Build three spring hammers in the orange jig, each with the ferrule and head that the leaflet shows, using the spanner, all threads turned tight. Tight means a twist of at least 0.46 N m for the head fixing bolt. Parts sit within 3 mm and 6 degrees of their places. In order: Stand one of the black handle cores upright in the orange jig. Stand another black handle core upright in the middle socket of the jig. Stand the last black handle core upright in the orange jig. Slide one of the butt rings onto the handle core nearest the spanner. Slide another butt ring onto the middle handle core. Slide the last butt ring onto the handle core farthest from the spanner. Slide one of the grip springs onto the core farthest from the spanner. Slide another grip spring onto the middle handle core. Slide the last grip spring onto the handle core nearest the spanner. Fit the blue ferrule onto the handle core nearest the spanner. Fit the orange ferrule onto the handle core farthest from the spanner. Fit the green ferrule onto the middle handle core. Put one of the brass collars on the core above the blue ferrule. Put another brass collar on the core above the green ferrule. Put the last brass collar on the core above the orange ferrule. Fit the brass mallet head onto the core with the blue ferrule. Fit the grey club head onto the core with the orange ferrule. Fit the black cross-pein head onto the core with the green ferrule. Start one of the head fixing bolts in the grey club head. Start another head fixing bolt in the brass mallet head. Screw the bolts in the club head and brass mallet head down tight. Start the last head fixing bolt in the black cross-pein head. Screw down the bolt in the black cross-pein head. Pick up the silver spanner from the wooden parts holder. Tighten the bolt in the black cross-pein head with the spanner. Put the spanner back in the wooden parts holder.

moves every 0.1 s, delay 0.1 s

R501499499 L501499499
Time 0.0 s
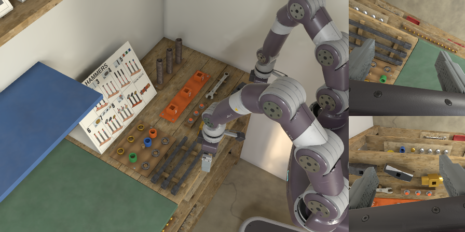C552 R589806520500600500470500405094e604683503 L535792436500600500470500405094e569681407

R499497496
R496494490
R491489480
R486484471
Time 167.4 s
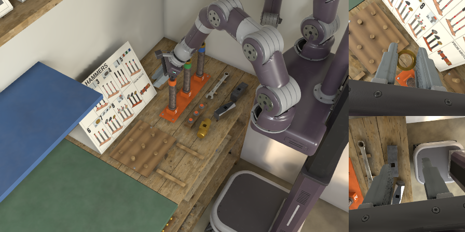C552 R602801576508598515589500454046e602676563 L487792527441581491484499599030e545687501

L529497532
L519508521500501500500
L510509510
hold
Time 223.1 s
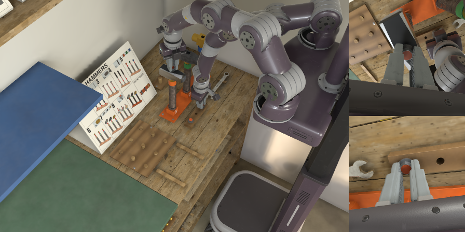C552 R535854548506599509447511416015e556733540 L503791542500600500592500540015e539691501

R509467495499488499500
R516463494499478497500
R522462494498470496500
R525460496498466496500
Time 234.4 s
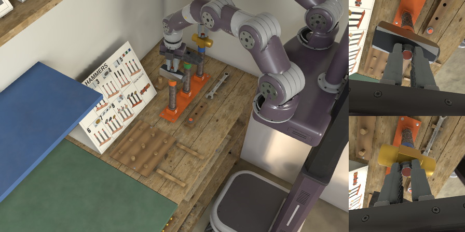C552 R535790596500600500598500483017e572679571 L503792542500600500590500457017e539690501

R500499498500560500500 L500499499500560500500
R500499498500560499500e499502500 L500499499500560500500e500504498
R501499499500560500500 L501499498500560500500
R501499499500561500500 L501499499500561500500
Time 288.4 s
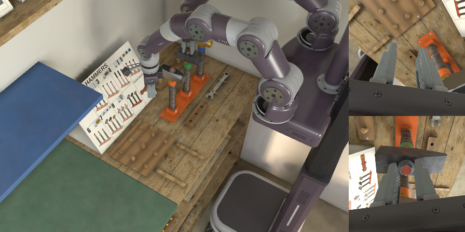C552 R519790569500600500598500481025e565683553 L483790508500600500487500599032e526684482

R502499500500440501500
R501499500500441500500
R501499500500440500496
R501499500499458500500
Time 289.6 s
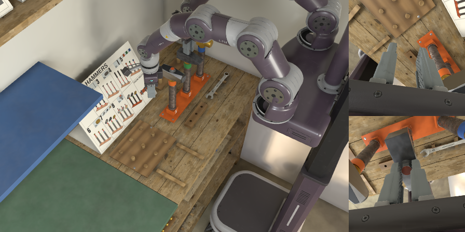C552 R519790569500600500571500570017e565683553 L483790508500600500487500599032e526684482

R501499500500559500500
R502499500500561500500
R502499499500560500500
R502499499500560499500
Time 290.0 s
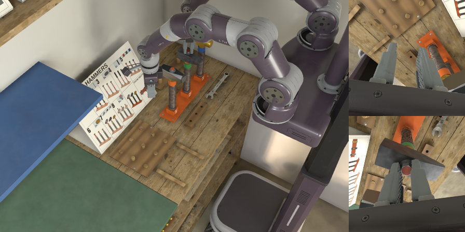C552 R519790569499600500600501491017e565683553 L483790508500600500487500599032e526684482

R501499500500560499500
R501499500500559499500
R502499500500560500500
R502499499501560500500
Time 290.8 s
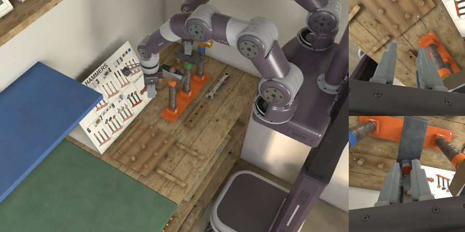C552 R519790569500600500471500404017e565683553 L483790508500600500487500599032e526684482

R502499500500560500500
R502499500500560500500
R502499499501560500500
R501499499501560499500
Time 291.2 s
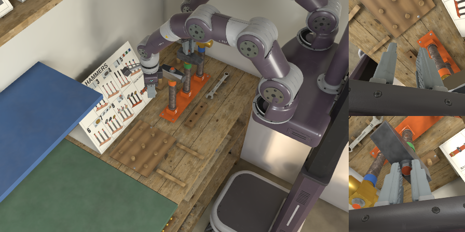C552 R519791569500600500407500462017e565683553 L483790508500600500487500599032e526684482

R501499499500559500500
R501500500500559500500
R502500500500560500500
R502500500500560500500
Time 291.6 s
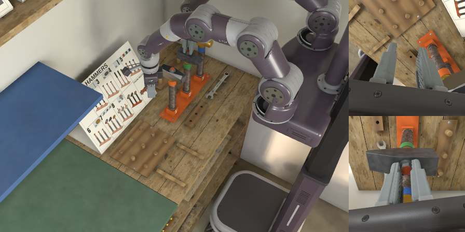C552 R519791569500600500412500547017e565684553 L483790508500600500487500599032e526684482

R502499499501561500500
R501499499501560500500
R501500500500559500500
R501499500500542500500
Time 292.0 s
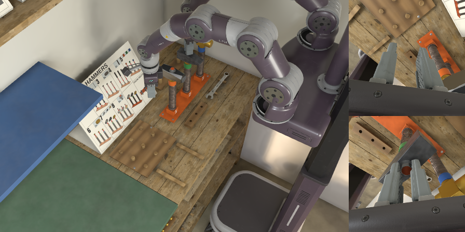C552 R519791569500600500481500598017e565683553 L483790508500600500487500599032e526684482

hold
R501499500500504500500
hold
R501499500500500500510
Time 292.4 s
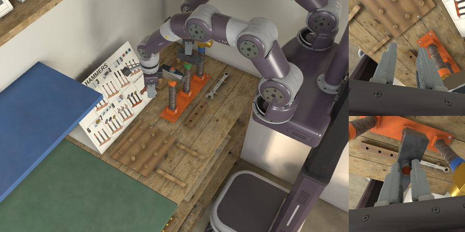C552 R519791569500600500508500600017e565684553 L483790508500600500487500599032e526684482

R501499499501499500508
hold
R501499499500483500500
R501499500499459500500
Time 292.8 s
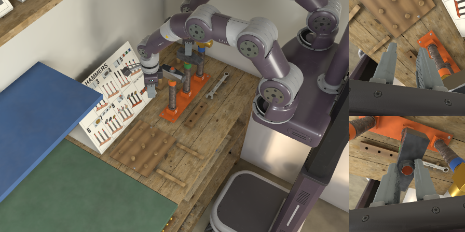C552 R519791569500600500505500600025e565684553 L483790508500600500487500599032e526684482

R502499500499444500500
R502500500500441501500
R501499500500440501500
R501499500500440500500
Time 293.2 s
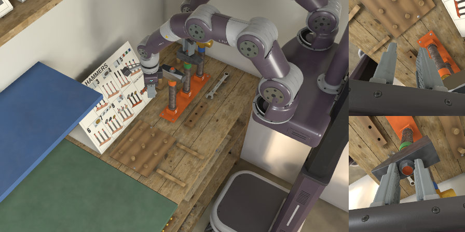C552 R519791569500600500431500573025e565684553 L483790508500600500487500599032e526684482

R501499500500440500500
R501499499499439500500
R501499500499440500500
R501499500500441500500
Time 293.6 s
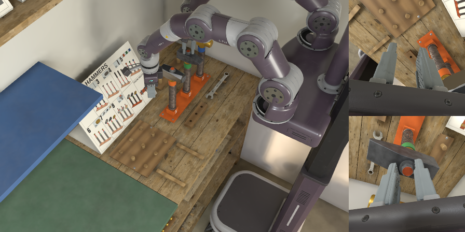C552 R519791569500600500400500493025e565684553 L483790508500600500487500599032e526684482

R501499500500440500500
R501499499500440500500
R501499500500440500500
R502499500499441500500
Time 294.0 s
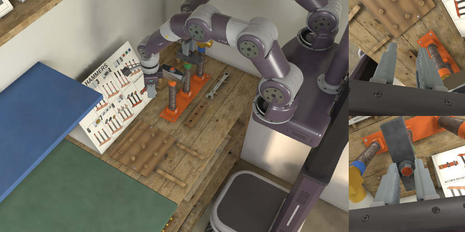C552 R519791569500600500442500418025e565684553 L483790508500600500487500599032e526684482

R501499500499440500500
R501499500500440500500
R501499499500440500500
R502499499500441500500
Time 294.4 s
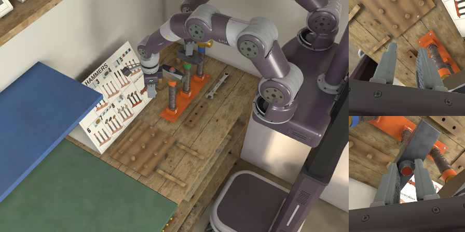C552 R519791569500600500527500404025e565684553 L483790508500600500487500599032e526684482

R502499500500440501500
R501499500500440501500
R501499500500441500500
R501499500500440500500
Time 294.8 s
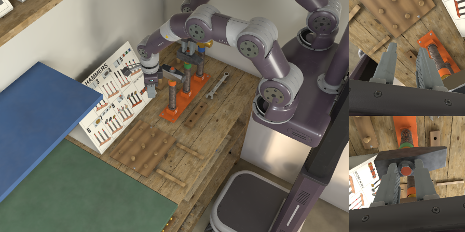C552 R519791569500600500591500460025e565684553 L483790508500600500487500599032e526684482

R501499499500439500500
R501499499500441500500
R501499500499440500500
R501499500499440500496
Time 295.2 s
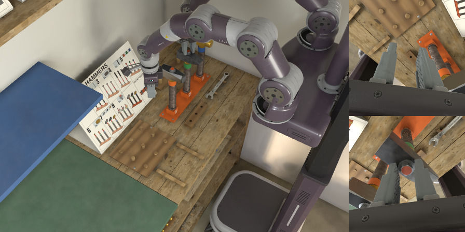C552 R519791569500600500589500546025e565684553 L483790508500600500487500599032e526684482

R502499500500458500500
R502499500500482500496
R501499499500496501500
R501499499500500501496
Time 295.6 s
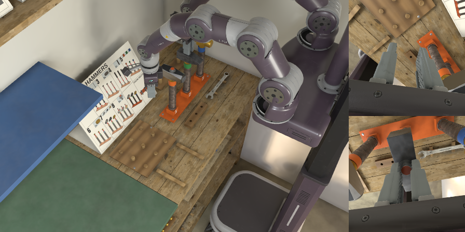C552 R519791569500600500557500582017e565684553 L483790508500600500487500599032e526684482

hold
R501499500500501500496
R501499500500517500500
R501499500500540500500
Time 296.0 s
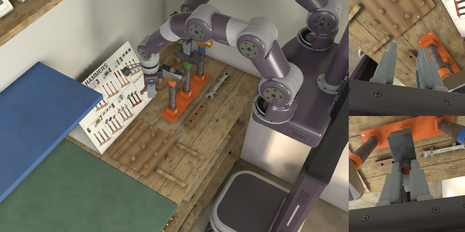C552 R519791569500600500559500581015e565684553 L483790508500600500487500599032e526684482

R502499500500554500500
R502499500500557500500
R501499500500558500500
R501499500500558499500
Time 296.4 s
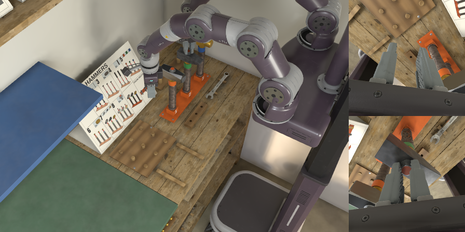C552 R519791569499600500599501516015e565684553 L483790508500600500487500599032e526684482

R501499500500557499500
R502499499501558499500
R502499499501557500500
R502499500500557500500
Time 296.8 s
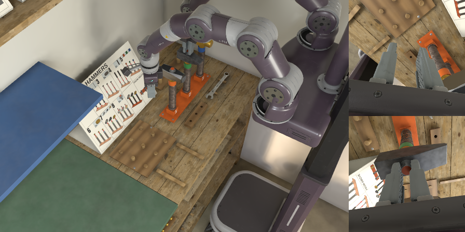C552 R519791569500600500577500436015e565684553 L483790508500600500487500599032e526684482

R501499500500558500500
R501499500500559500500
R502499500500557500500
R502499500500558500500
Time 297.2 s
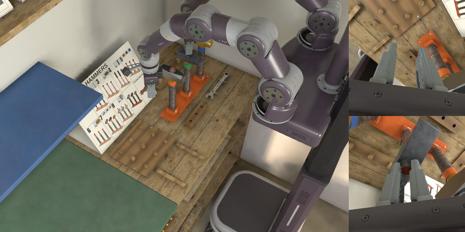C552 R519791569500600500503500400015e565684553 L483790508500600500487500599032e526684482

R502499499500558499500
R501499499501558499500
R501499499501558500500
R502499500500557500500
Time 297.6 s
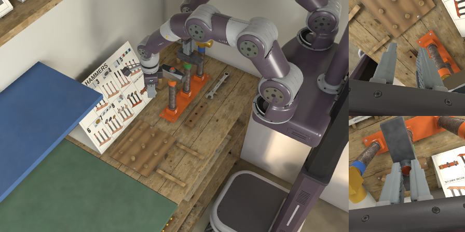C552 R519791569500600500427500432015e565684553 L483790508500600500487500599032e526684482

R502499500500558500500
R502500500500559500500
R501499499500559500500
R501499499501557500500
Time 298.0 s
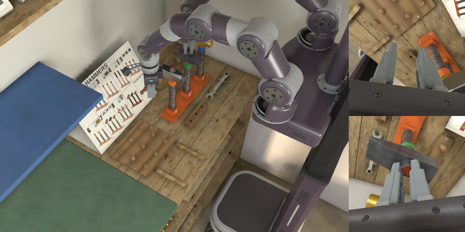C552 R519791569500600500401500511015e565684553 L483790508500600500487500599032e526684482

R501499499501557500500
R502499500500558500500
R502499500500558500500
R501499500500558500500
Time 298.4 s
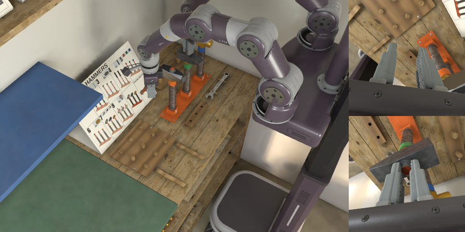C552 R519791569500600500443500582015e565684553 L483790508500600500487500599032e526684482

R501499499500541500500
R501499499500520500500
hold
hold
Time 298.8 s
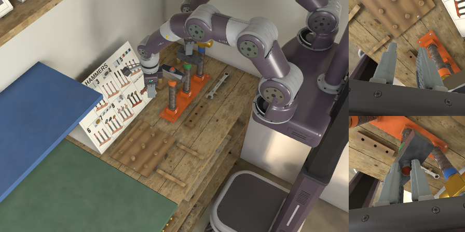C552 R519791569500600500487500599017e565684553 L483790508500600500487500599032e526684482

R502499499500500500515
hold
R501499500
hold
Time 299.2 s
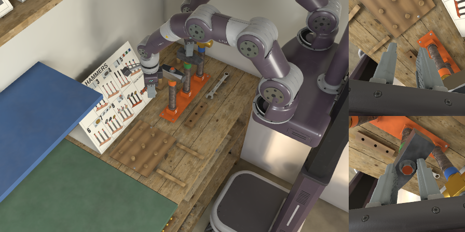C552 R519791569500600500487500599032e565684553 L483790508500600500487500599032e526684482

hold
R501495500
R501489499
R501484499
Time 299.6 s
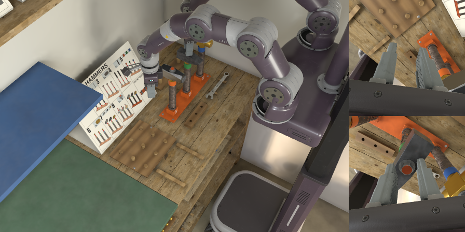C552 R519790569500600500487500599032e565684553 L483790508500600500487500599032e526684482

R502484500
R501488500
hold
hold
